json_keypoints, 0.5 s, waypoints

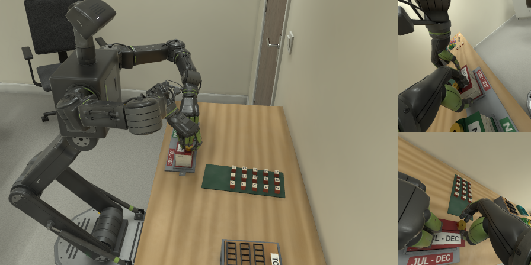R 403 -135 92, 6 -2 -100, 92 -38 7, 22, tips 7 27 123, 25 65 125, 7 63 124, -9 42 56, -22 42 52. L 374 -21 76, 0 -28 -96, -1 96 -28, 34, tips 15 -23 124, 24 -71 125, 6 -71 125, -10 -40 66, -21 -39 59. Base. Camera 469 -1238 880, -2 84 -55, 100 5 3
{"right": {"points": [395.7, -132.0, 211.5, 384.0, -126.7, 90.4, 422.6, -142.5, 93.2], "thumb": [7.2, 27.1, 122.9], "index": [24.6, 64.8, 125.1], "middle": [7.2, 63.0, 123.6], "ring": [-9.2, 41.8, 56.5], "little": [-22.1, 42.0, 51.8]}, "left": {"points": [373.6, 11.9, 191.0, 373.6, 4.4, 68.3, 374.1, -47.0, 83.1], "thumb": [15.4, -22.8, 124.5], "index": [24.0, -71.3, 125.2], "middle": [6.3, -71.4, 125.2], "ring": [-10.2, -40.3, 65.7], "little": [-21.2, -39.3, 59.5]}, "base": [0.0, 0.0, 0.000]}

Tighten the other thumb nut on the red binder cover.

{"right": {"points": [396.6, -139.7, 211.7, 379.9, -145.6, 90.1, 428.3, -124.6, 93.9], "thumb": [14.2, 22.4, 124.3], "index": [23.6, 71.0, 125.1], "middle": [6.3, 71.3, 124.7], "ring": [-9.8, 40.5, 63.2], "little": [-21.4, 39.2, 57.9]}, "left": {"points": [373.7, 10.1, 184.2, 372.6, 4.8, 61.5, 373.2, -46.2, 75.0], "thumb": [15.6, -23.1, 124.9], "index": [24.3, -70.6, 125.4], "middle": [5.6, -70.0, 126.2], "little": [-21.0, -39.4, 59.1]}, "base": [0.0, 0.1, 0.000]}
